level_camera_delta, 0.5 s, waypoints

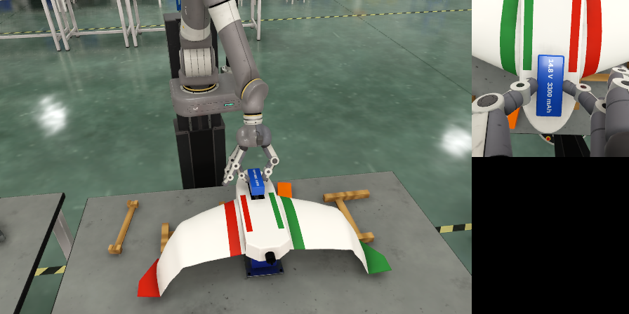R 53 743 911, 4 93 -37, -99 0 -11, 36, tips 0 -31 175, 30 101 174, 0 28 178, -30 95 177. Base. Camera 981, -1 59 81, 100 2 0

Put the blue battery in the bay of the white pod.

R500529501500500500485t500519493i500506496m500472489r500500500
